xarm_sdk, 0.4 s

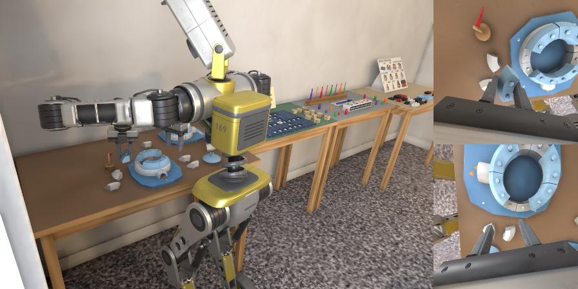R 311 -12 98, 0 0 -100, 97 26 0, 54. L 350 202 104, 0 1 -100, -56 -83 -1, 32. Base. Camera -666 698 701, 64 -63 -44, -69 -73 5
right.set_servo_cartesian([310.6, -12.4, 98.4, -179.8, -0.1, 104.8])
right.set_gripper_position(414)
left.set_servo_cartesian([349.9, 202.0, 103.9, -179.6, 0.2, -34.2])
left.set_gripper_position(244)
base.move(0.0, 0.0, 0.0)

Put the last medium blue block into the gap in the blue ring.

right.set_servo_cartesian([335.9, -117.3, 99.3, -179.9, 0.1, 94.0])
left.set_servo_cartesian([354.2, 145.9, 93.4, -179.8, 0.0, -10.0])
left.set_gripper_position(205)
